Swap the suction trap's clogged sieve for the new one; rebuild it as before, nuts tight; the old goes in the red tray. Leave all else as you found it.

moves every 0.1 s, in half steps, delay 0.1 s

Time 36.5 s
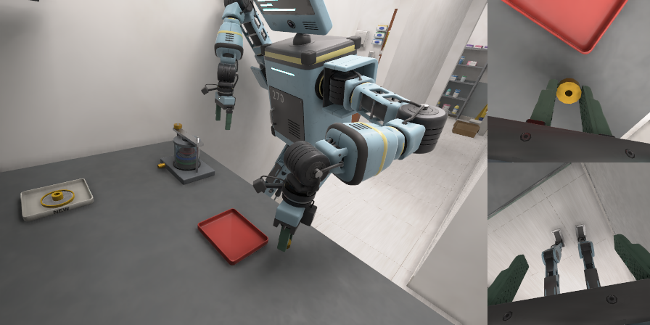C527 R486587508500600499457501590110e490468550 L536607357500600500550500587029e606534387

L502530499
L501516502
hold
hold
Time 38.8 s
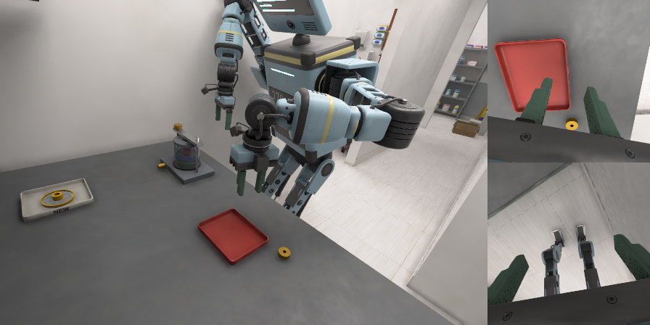C527 R486587508500600499457501590110e490468551 L511588387500600500594500535042e588533386

L436464577502566499500e429486511
L435464578502568499500e424488515
L438468576500570500500e426490519
L436464577500572500500
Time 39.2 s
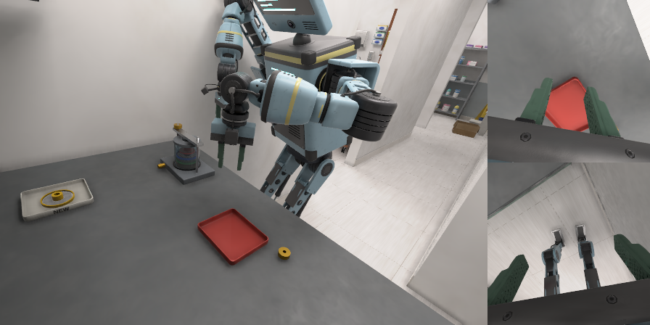C527 R486587508500600499457501590110e490468550 L497581404500600500599499484042e572531388

L437466578500570500500
L436470579500570500500
L435478578500570500500
L434486580500570500500e422486546
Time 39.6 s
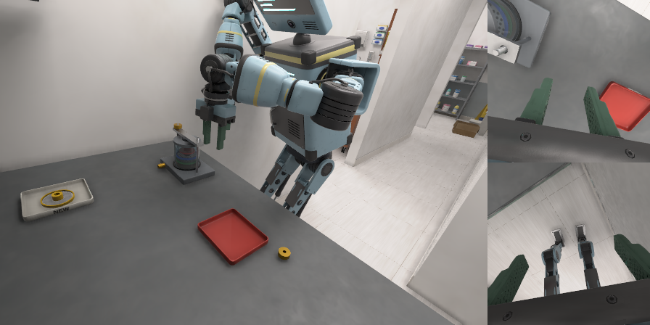C527 R486587508500600499457501590110e490468550 L483573421500600500576499435042e555528395

L434492580500568500500
L432494581500564500500
L432496581500560500500
L434498580500556500500
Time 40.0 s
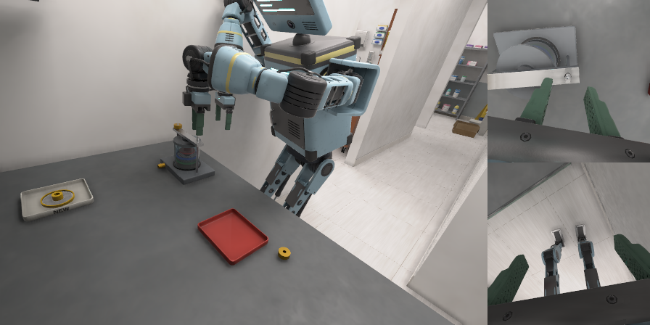C527 R486587508500600499457501590110e490468551 L468571439501600499534499406042e537526406

L436498579501550502500
L439496573501542502500e446488574
L450498563500532500500
L460498548500522500500
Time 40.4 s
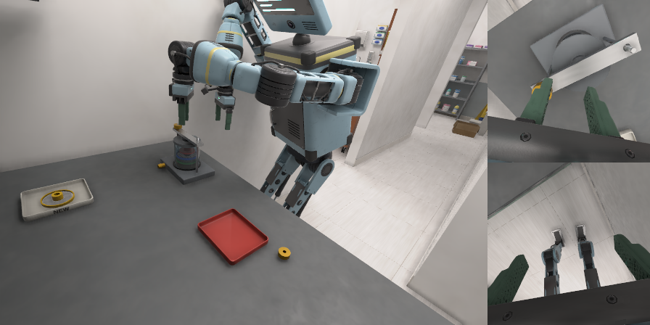C527 R486587508500600499457501590110e490468550 L454570456500600500496500400042e522525423

L477500526501512502500
L493498508
hold
hold
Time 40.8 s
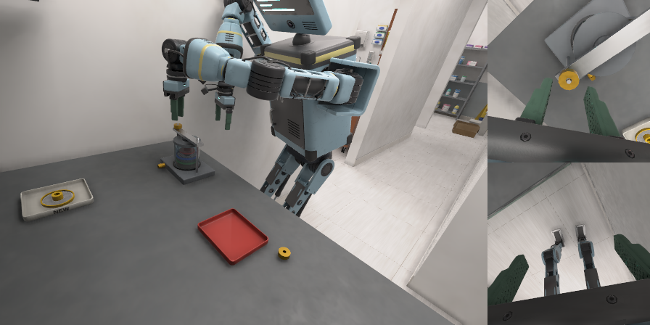C527 R486587508500600499457501590110e490468550 L448570463500600500485500401042e518524431

L500522500
L500544500
L502546499
L501532497500500500460
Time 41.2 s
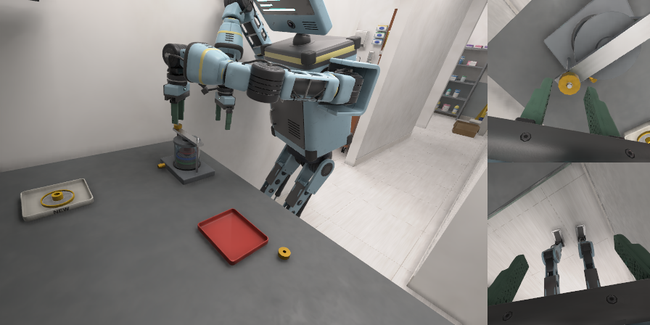C527 R486587508500600499457501590110e490468550 L448575463500600500485500401042e518527430

L500518500500500500460
L500506500500500500460
L500500500500500500470
L500500500500492500500
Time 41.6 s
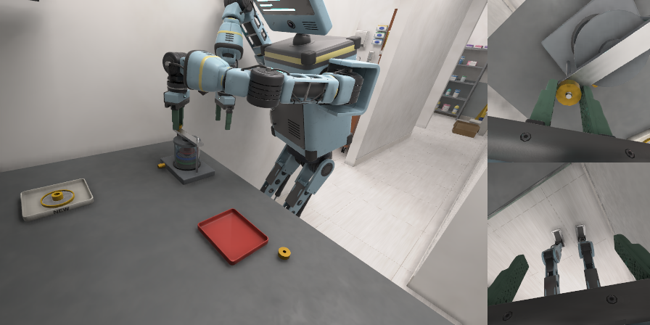C527 R486587508500600499457501590110e490468551 L448579463500600500485500401029e518529430

L500500500500452500500
L500500500498410501500e500496500
L500500500498390501500
L500498500500388500500
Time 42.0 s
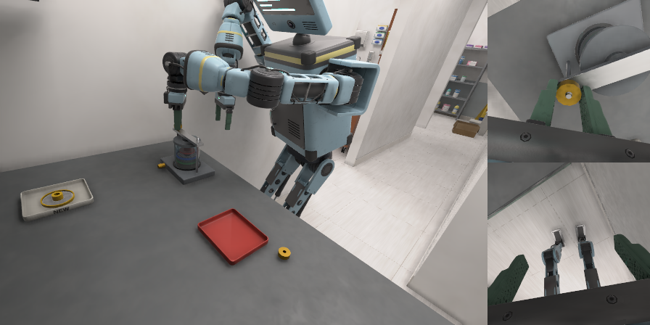C527 R486587508500600499457501590110e490468551 L448579463500600500530500405029e518529430

L500498500500386500500e501500502
L500498500498386501500
L500498500498386501500
L500498500501386502500e501500497
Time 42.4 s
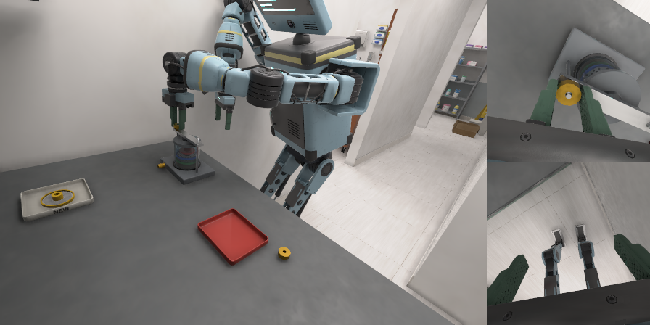C527 R486587508500600499457501590110e490468550 L448579463500600500592500462029e518530431

L500498500501386502500
L500498500499388503500
L500498500498388501500
L502498499498386501500e502498499
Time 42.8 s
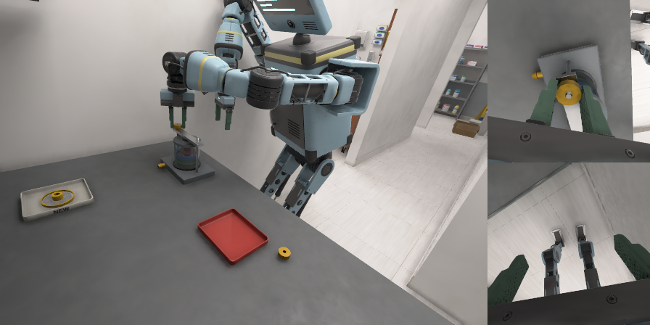C527 R486587508500600499457501590110e490468550 L448579463500600500594500535029e518530430

L502496499499388503500
L502496499499386503500
L502496499500386500500e500500500
L502496499500386500500
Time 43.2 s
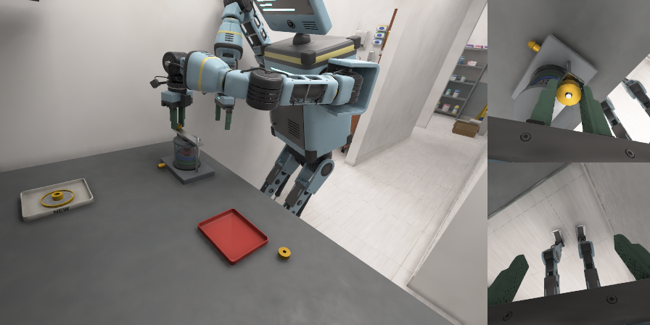C527 R486587508500600499457501590110e490468550 L448579463500600500534500594029e518531430

L502496499498386501500
L502496499498386501500e500500500
L503496501500386500500
L503496501500386500500
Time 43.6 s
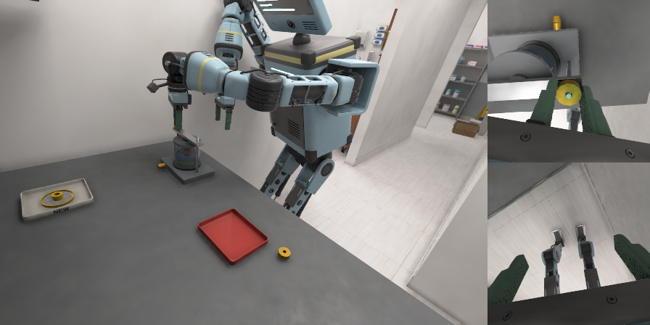C527 R486587508500600499457501590110e490468551 L448579463500600500441500581029e518532430

L501496502499386503500e500498500
L501494502499388503500
L501494502501386502500
L501494502501386502500
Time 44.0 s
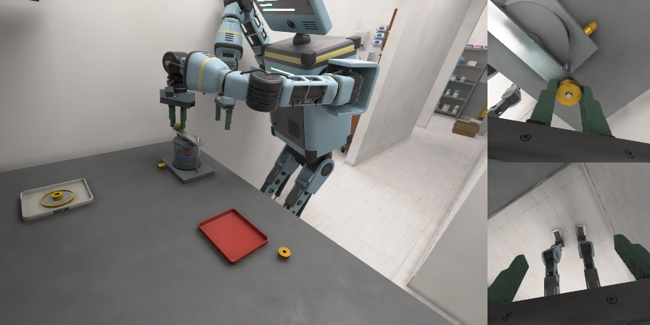C527 R486587508500600499457501590110e490468550 L448579463500600499400500508029e518533431

L501494502501388502500e500500500
L501494502501394502500
L500494500499434503500
hold
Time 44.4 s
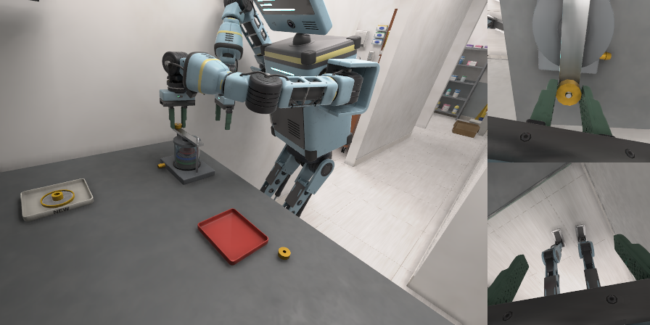C527 R486587508500600499457501590110e490468550 L448579463501600500421500439029e518533431

hold
L500494500500500500500
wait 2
L500494500500500500510
L500494500500500500506
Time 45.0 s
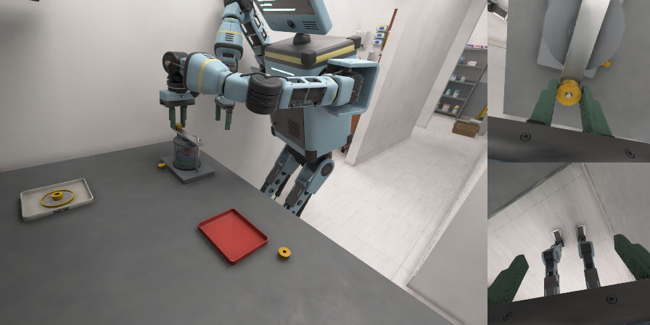C527 R486587508500600499457501590110e490468550 L448579463500600500427500432029e518534431

L501500502500508500509
L501504502500548500500
L500502500499592498500
L501502497499612498500e501490497
